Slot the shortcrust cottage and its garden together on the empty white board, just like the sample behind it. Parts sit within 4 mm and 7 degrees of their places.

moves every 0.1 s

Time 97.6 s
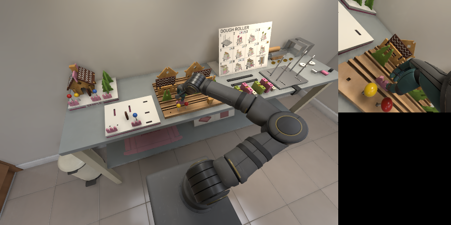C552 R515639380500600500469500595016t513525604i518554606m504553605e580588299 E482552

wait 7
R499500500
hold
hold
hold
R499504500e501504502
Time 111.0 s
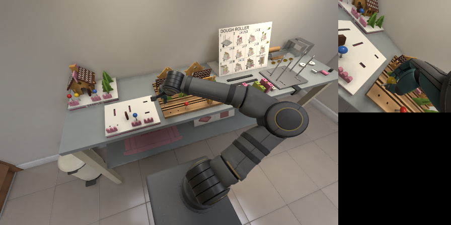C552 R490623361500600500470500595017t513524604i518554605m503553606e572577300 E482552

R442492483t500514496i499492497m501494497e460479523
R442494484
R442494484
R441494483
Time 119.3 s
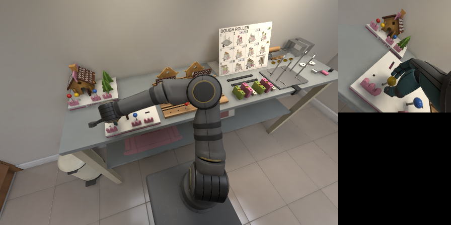C552 R433640344490599499470498595032t513517604i518561605m504561606e523569318 E482552

Rt500506500i500496500m500494500
Ri500496500
Rt500505500i500496500m500494500
Rt500504500i500496500m500494500
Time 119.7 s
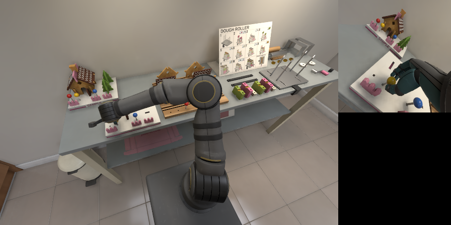C552 R433640344490600499470498595020t513523605i518557605m504555606e523569318 E482552

Rt500501500i500496500m500497500
Rt500499500i500496500m500500499
Rt500504499i500499500m500497499
Rt501511497i500497499m500496498
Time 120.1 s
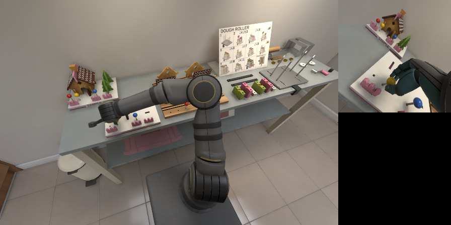C552 R433640344490600499470498595019t513522605i518555605m504553606e523569318 E482552

Rt501513496i500496498m500495498
Rt501512497i500495498
R499500500500500499500
R498500500500500497500t500510498
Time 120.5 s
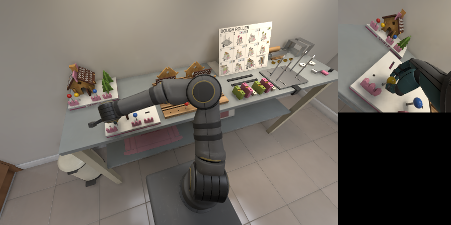C552 R433640344491600499470498595017t513525604i518555605m503553605e523569318 E482552

R497500500500500495500
R497500500501500494500
R498500500501500494500
R498500500501500495500t500511497i499494499m500495499
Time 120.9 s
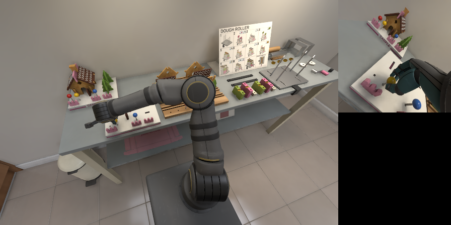C552 R432640344498600500470500595017t513524605i518555605m503553605e519570318 E482552

Rt500510497
R499500501
Rt500512497m501494498
Rt500513496i500493498
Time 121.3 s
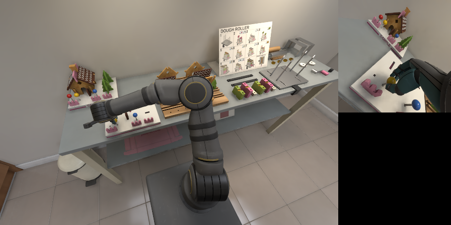C552 R432640344500600500470500595017t513524604i517554605m503553606e517570318 E482552

Rt500515495i500492497m501493497
hold
hold
Rt500507498i500496499m500497499
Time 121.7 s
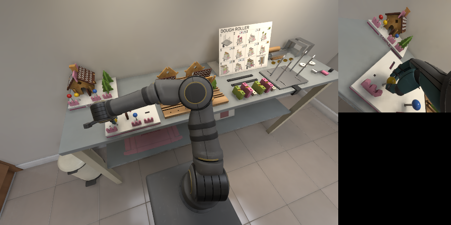C552 R432640344500600500470500595017t513524604i518554605m504553606e517570318 E482552

Rt501500500i500500501m500500501
Rt500499500i500501500m500501500
Rt500499500i500502500m500502500
Rt500498500i500502500m500502500
Rt500498500i500503500m500503500
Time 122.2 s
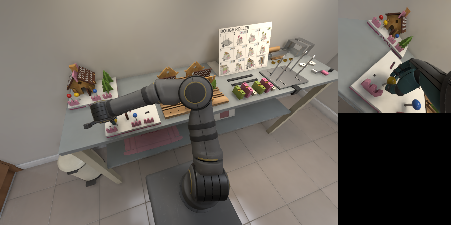C552 R432640344500600500470500595021t513522604i518556605m504556606e518570318 E482552

Rt500494500i500506500m500507499
Rt500495500i500505500m500506499
Rt500497500i500503500
Rm500501500
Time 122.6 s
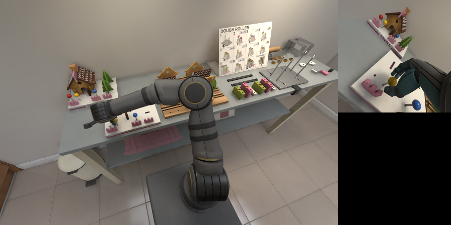C552 R432640344500600500470500595032t513517604i518562605m504562605e518570318 E482552

R501496500
R501491500
R501486501
R501483501
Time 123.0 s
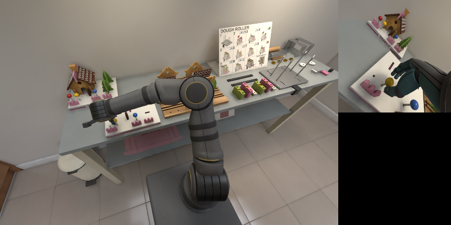C552 R432638344500600500470500595032t513517604i518562605m504562605e518569317 E482552

R501486501
hold
hold
hold
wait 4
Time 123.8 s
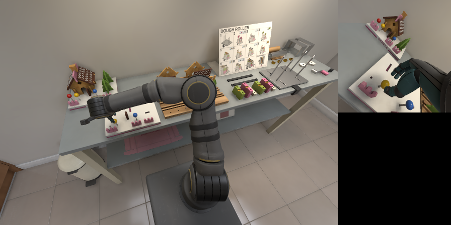C552 R432634344500600500470500595032t513517604i518562605m504562605e519568317 E482552

R504494501
R509490503e510497499
R524490508e524494497
R540493513e537492494
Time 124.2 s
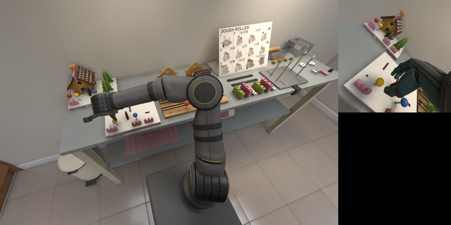C552 R437632345500600500470500595032t513517604i518562605m504562605e522567316 E482552

R554497516e548491489
R561498518e554494486
R563499519e556499484
R564499519e556504483
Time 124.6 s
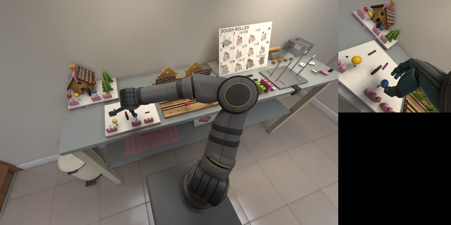C552 R455631351499600500470500595032t513517604i518562605m504562605e541565311 E482552

R564500519e555509482
R565500520e554514480
R564500520e551517478
R564499520e547520476
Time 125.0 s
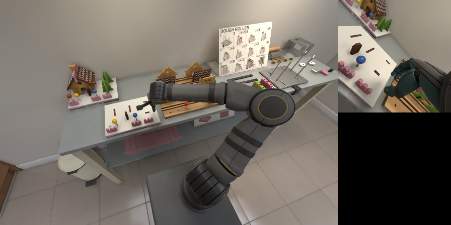C552 R479631358499600500470500595032t513517604i518562605m504562605e561570304 E482552

R564499520e543522474
R564499520e539523473
R564499519e534523472
R563500519e529523474
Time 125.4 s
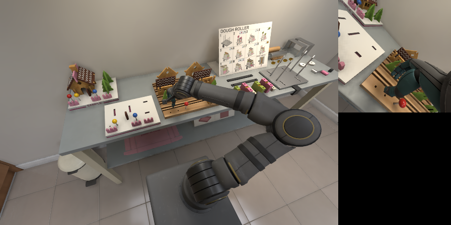C552 R505631365499600500470500595032t513517604i518562605m504562605e576578294 E482552

R558501518e523522477
R551503516e517519482
R535507511e511514489
R520510506
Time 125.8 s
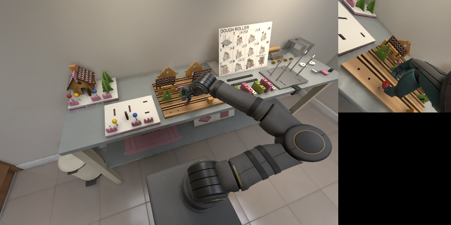C552 R521632370499600500470500595032t513517604i518562605m504562605e583585287 E482552

R507509503
hold
hold
hold
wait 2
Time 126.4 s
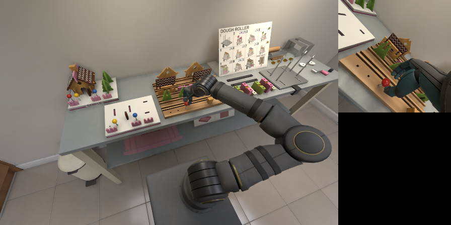C552 R523634371500600500470500595032t513517604i518562605m504562605e584586287 E482552

hold
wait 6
R498506501
R497512501t500503500i500498500m500497500
R498516501t500505500i500495500m500495500
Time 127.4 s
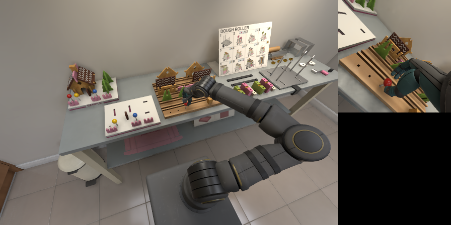C552 R522637371500600500470500595029t513518604i518561605m504560605e584586287 E482552

R499516501t500505500m500495500
Rt500504500i500495500m500495500
R500505500t500504500i500495500m500495500
Rt500504500i500495500m500495500
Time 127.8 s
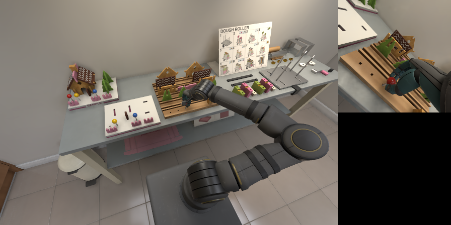C552 R522640371500600500470500595019t513523605i518555605m504554606e584587288 E482552

Rt500499500i500497500m500499500
Rt500505499i500498499m500499499
R499499501t501511497i499495498m500497498
R500494501t501516495i499492497m500496498
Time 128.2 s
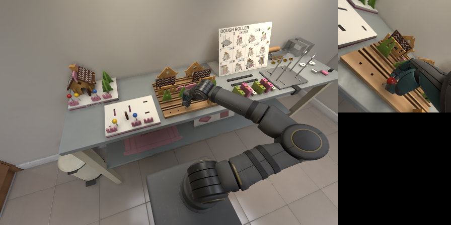C552 R522640371500600500470500595017t513524604i518554605m504554605e584587288 E482552

R499487501
R493480499i500491497m500495498
R484475496m500494498
R468476491e489487510
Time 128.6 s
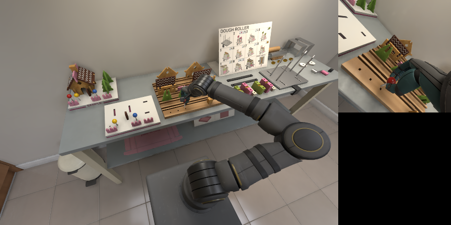C552 R518633370500600500470500595016t513525604i518553605m503553605e582585288 E482552

R455480487e484483516
R446485485e478479521
R443488484e473477522
R442489484e469477523
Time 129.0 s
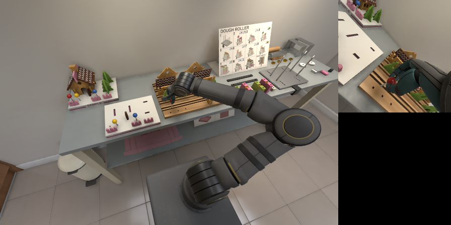C552 R499627364500600500470500595016t513525604i518553605m503553605e575577295 E482552

R442489484e466478522
R441488484e462478521
R441488484e459479519
R442489483e457480517
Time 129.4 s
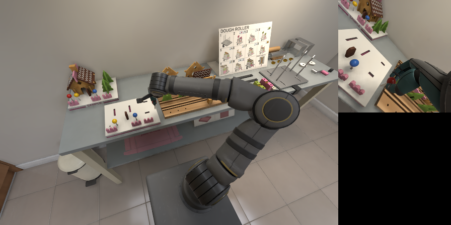C552 R478623358500600500470500595016t513525604i518553605m503553605e562569302 E482552

R442489483e455482514
R442489483e453484512
R442489484e451487509
R442490484e450490508
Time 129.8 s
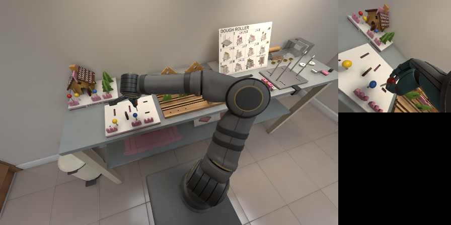C552 R459620353500600500470500595016t513525604i518553605m503553605e544563307 E482552

R442492484e449495508
R442496483e448501509
R442501483e448507510
R444509483e449512511
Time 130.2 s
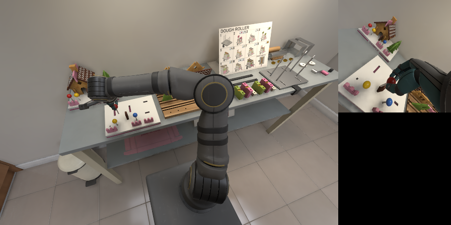C552 R435618346500600500470500595016t513525604i518553605m503553605e525563311 E482552

R448518485e451516511
R460529488e461517510
R474536492e473516509
R488533496
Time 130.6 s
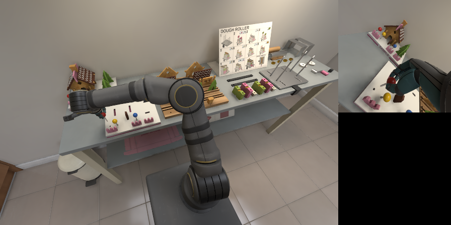C552 R422629342500600500470500595016t513525604i518553605m503553605e511569314 E482552

R496524499
R500512500
R501505500
hold
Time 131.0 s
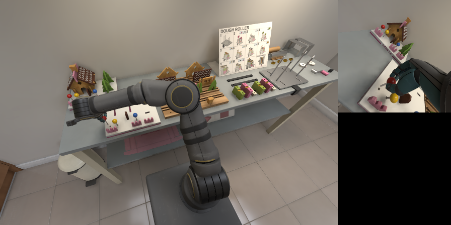C552 R421634342500600500470500595016t513525604i518553605m503553605e509570316 E482552

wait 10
R501499500
hold
hold
R502500500
R503502500
